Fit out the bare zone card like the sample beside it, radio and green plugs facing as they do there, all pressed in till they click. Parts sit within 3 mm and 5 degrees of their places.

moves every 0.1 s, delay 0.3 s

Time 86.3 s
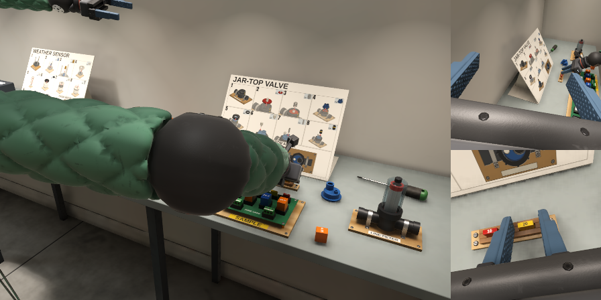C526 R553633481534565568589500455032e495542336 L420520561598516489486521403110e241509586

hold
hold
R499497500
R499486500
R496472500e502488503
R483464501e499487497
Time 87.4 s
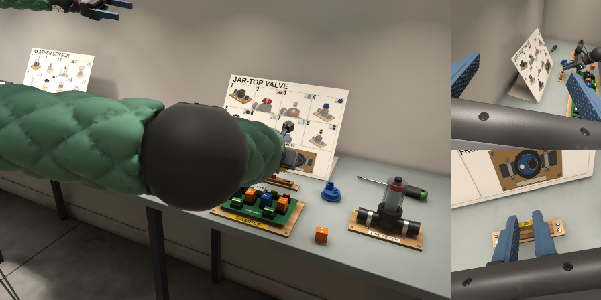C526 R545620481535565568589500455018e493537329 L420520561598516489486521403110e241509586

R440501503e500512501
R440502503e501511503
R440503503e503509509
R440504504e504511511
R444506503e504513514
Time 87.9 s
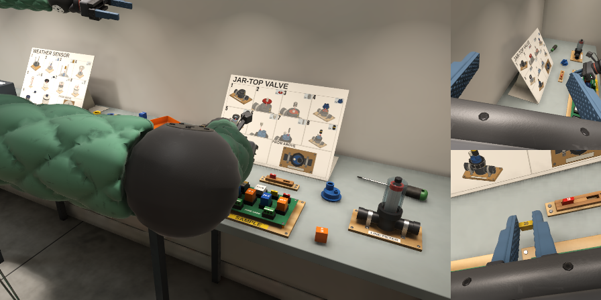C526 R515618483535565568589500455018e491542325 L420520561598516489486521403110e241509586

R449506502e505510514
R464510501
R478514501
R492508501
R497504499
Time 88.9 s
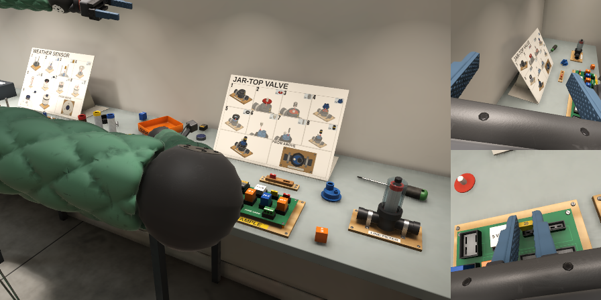C526 R484624485534565568589500455018e493549330 L420520561598516489486521403110e241509586

R500499499
hold
R500498499
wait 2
R499502499501500500500
R499505499
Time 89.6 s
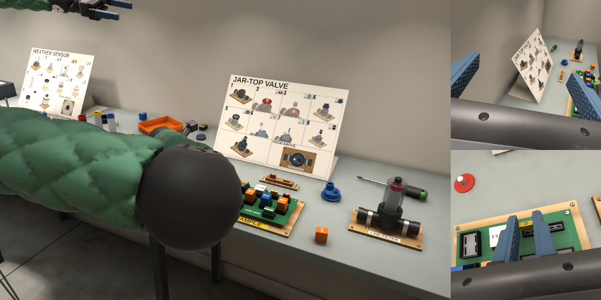C526 R484624484534565568589500455018e493549330 L420520561598516489486521403110e241509586

R499508499
R500508500
R500510500
R500513501
R500514502499500500500e504502512
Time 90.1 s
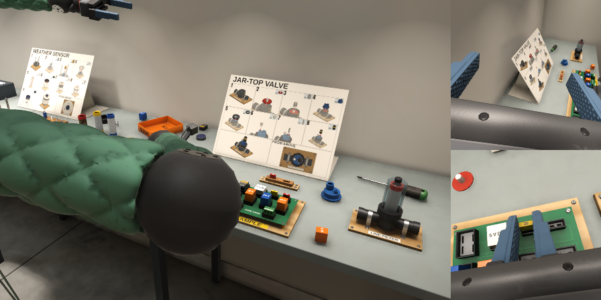C526 R484627484534564569589500455018e493551330 L420520561598516489486521403110e241509586

R501515502e504501512
R501515503e504502511
R501510502e502505508
R500505500
R499500499499500501500
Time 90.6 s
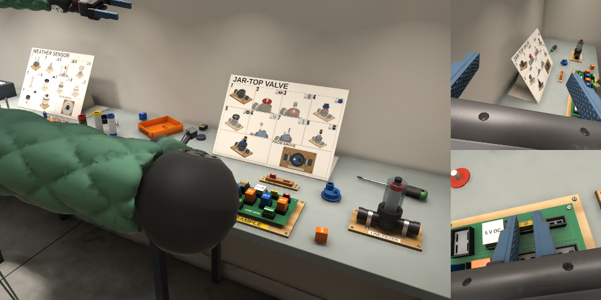C526 R484629484535563569589500455018e493551331 L420520561598516489486521403110e242509586

R499499499
hold
hold
hold
R499499499500500500510
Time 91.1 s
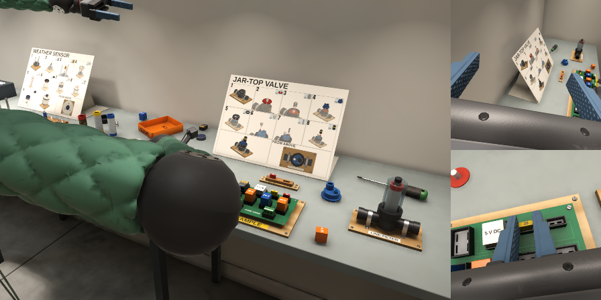C526 R484629484534564568589500455018e493551331 L420520561598516489486521403110e241509586

R499499499500500500508
hold
hold
hold
hold
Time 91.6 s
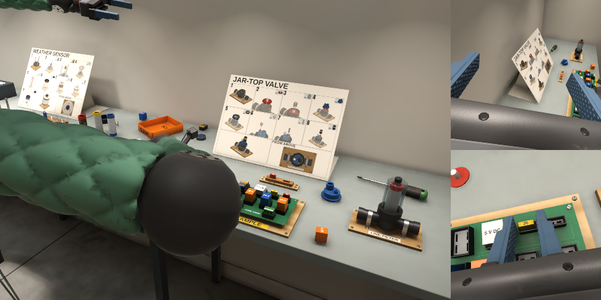C526 R484629484534564568589500455026e493552331 L420520561598516489486521403110e241509586

R500485500
R504473500500499500519
R521469500500498500500e500481495
R538476500499498501500e500480497
R550483501499497501500e501480500
R554491500498497501500
R556496500498497500500
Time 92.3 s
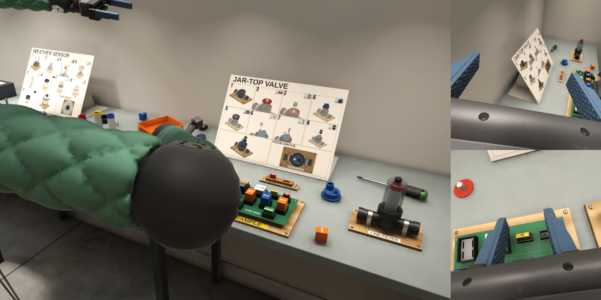C526 R492619485533565569590500457045e492545327 L420520561598516489486521403110e241509586

R555497500499497500500
R554499500499497501500e505485516
R554499500498497501500
R549497501
R545499500498498500500
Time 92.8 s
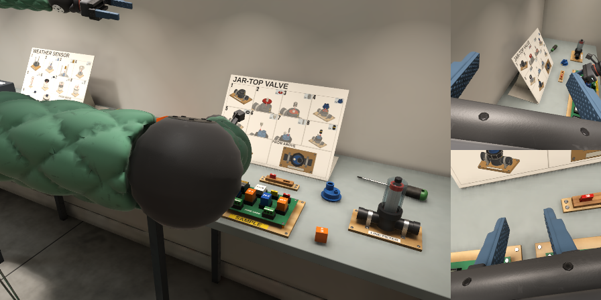C526 R521618485528567569593501462045e493538328 L420520561598516489486521403110e241509586

R536498500499498500500
R525499500e505492519
R513499499e504496515
hold
hold
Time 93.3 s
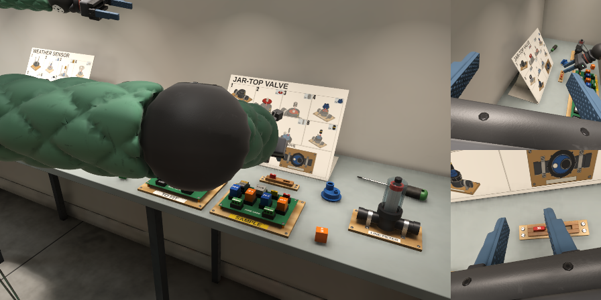C526 R542618486524569568594501466045e494532335 L420520561598516489486521403110e241509586

hold
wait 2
R498499500
R497498500
R497498500
hold
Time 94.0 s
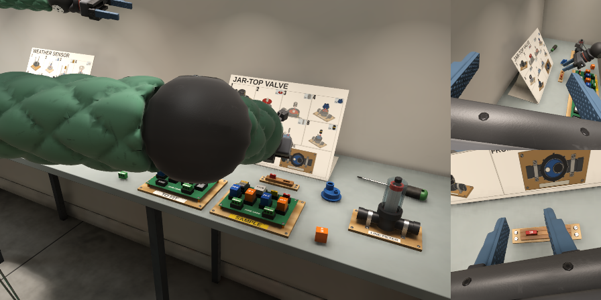C526 R543618486525569568594500466045e495531336 L420520561598516489486521403110e241509586

hold
R499520502499506500500
R500539503499511500500
R499542502499509500500
R500528500
R499512499
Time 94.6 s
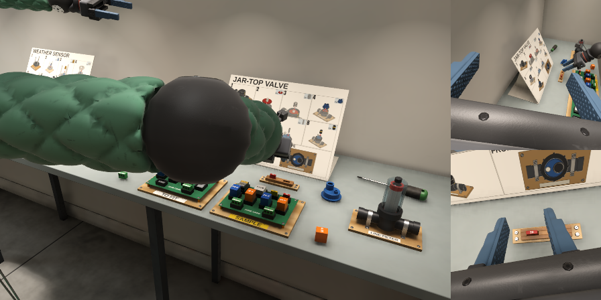C526 R543623486528570566592500461045e496536338 L420520561598516489486521403110e241509586

hold
hold
hold
R499499500500500500460
R499499500500500500460
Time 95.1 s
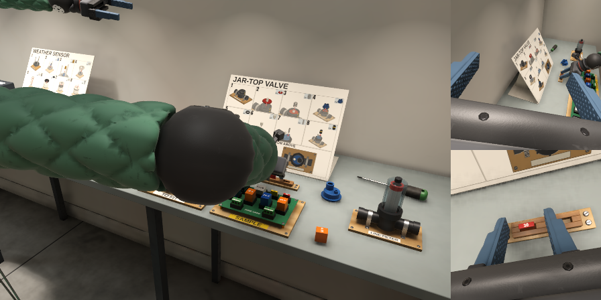C526 R543633486532570564590500456045e496541339 L420520561598516489486521403110e241509586

R499499500500500500460
R499498500500500500477
hold
hold
R498497499
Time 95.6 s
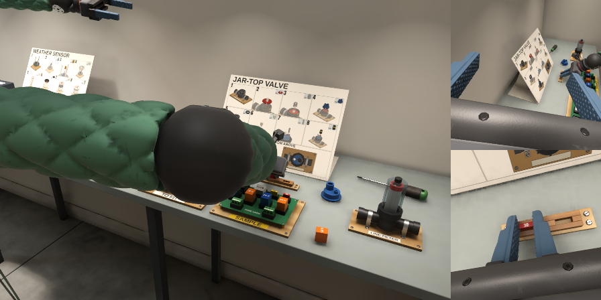C526 R543633487532570564590500456018e496541340 L420520561598516489486521403110e241509586

R496488499e502493505
R491478499e500490501
R476474498e499493495
R462479495e497498489
R452484494e497502488
R451490494e498504492
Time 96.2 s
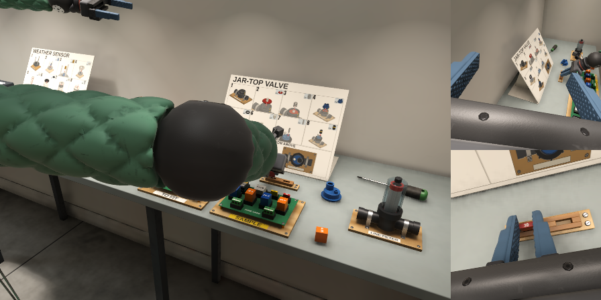C526 R541628486532570564590500456018e495538337 L420520561598516489486521403110e241509586

R450493495500501500500e497508494
R449494495e498508495
R449495495e499507497
R450495495e500504500
R452498495e501505501
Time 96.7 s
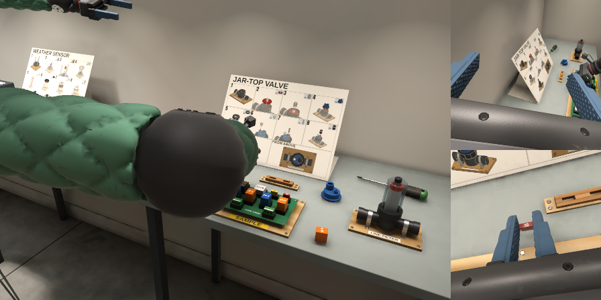C526 R517622484532570564589500455018e493540329 L420520561598516489486521403110e241509586

R459500495e501506503
R470506496
R485510498
R493509499
hold
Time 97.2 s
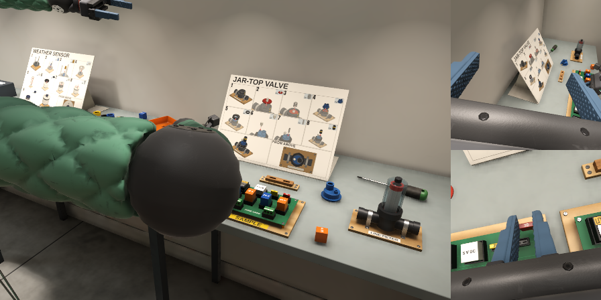C526 R494621481533570564589500455018e492543327 L420520561598516489486521403110e241509586

hold
hold
hold
hold
R500499499
hold
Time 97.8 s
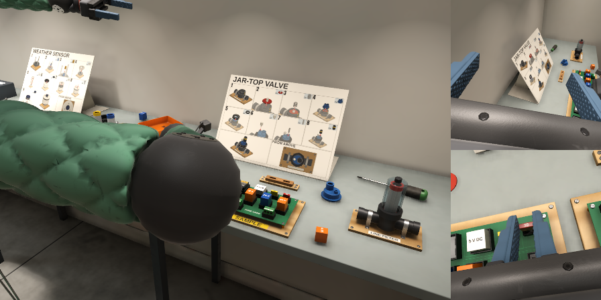C526 R492624481532570564589500455018e492544327 L420520561598516489486521403110e241509586

R500499499
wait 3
R499502499
R499505499
R499508500
R499508501
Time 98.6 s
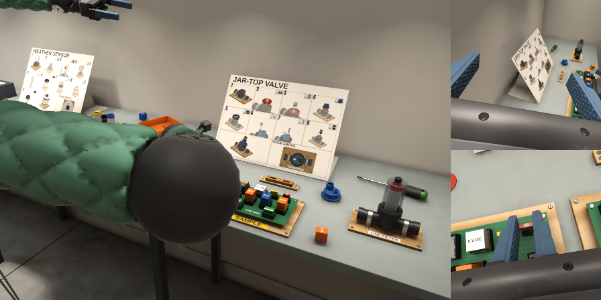C526 R492625481532570564589500455018e492544327 L420520561598516489486521403110e241509586

R500510501
R500512501
R500514502e504503512
R501516503499500501500e504504513
Re504503512
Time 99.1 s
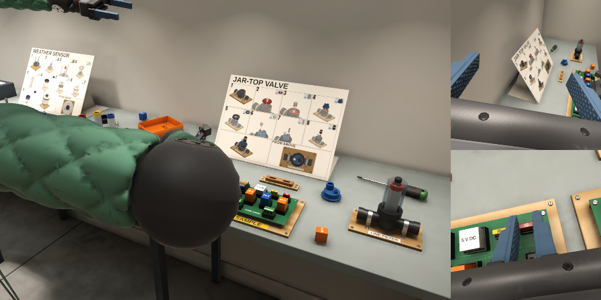C526 R492628481533569564589500455018e492547328 L420520561598516489486521403110e241509586

R500510502
R500505500
R499500499
R499499499
R498499499500500500500
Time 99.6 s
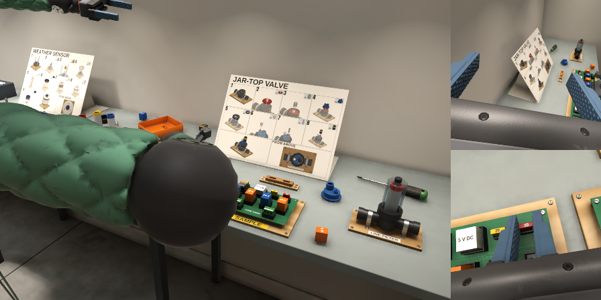C526 R492629481533569564589500455018e492547329 L420520561598516489486521403110e242509586

hold
hold
R499499500500499500510
R499499500500499500508
R499499500500500500500
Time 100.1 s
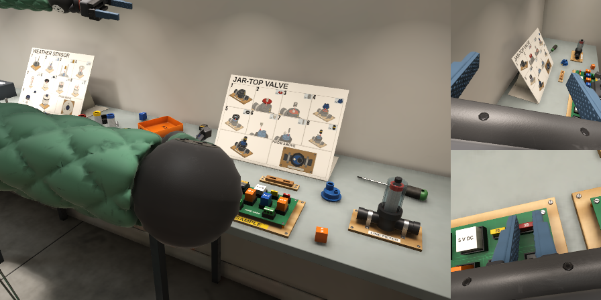C526 R492629481533570564589500455018e492546328 L420520561598516489486521403110e241509586

hold
R499498499
hold
hold
hold
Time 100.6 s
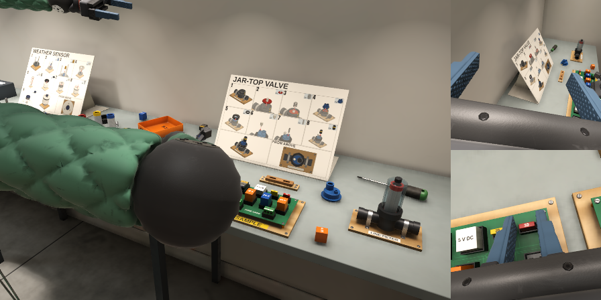C526 R492629481532570564589500455026e492546328 L420520561598516489486521403110e241509586

hold
R499499500
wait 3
R499485499
R501471497500500500528e500486497
R512463488500499500500
R525466477500498500500
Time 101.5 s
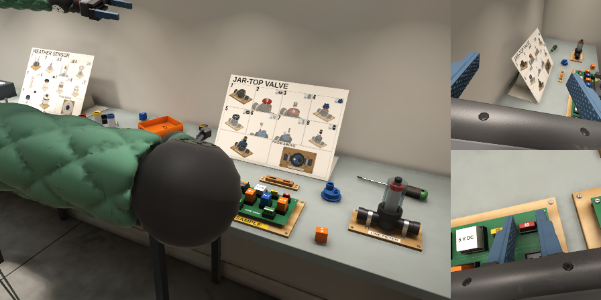C526 R492628481532570564589500455026e492546328 L420520561598516489486521403110e241509586

R536475467500498500500
R541486463500498500500e485492466
R544495461500497500500e485493469 Le507499502
R544499462500497500500e485495473
R544501462500498500500e486499476
